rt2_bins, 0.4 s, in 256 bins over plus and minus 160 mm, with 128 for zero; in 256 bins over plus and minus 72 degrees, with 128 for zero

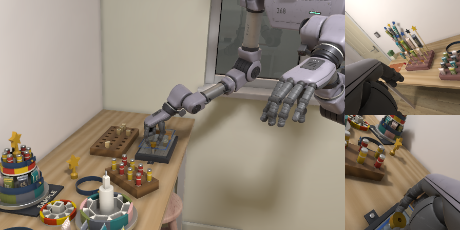R 368 -373 72, 4 1 -100, 92 -39 4, 9, tips 14 29 124, 22 63 125, 5 45 63, -12 42 56, -28 39 51. L 439 260 394, 17 0 -99, -99 0 -17, 96, tips 15 12 123, 26 -105 124, 5 -106 125, -16 -106 122, -40 -102 103. Base. Camera 1025 656 620, -55 -76 -33, -82 57 5

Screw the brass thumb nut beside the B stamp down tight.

0 126 129 127 128 128 45 255 128 128 128 128 128 128 128 128 128 128 128 128 128 128 128 128 128 128 128 128 128 0 128 128 128 128 128 128 128 128 128 128 128 128 128 128 128 128 128 128
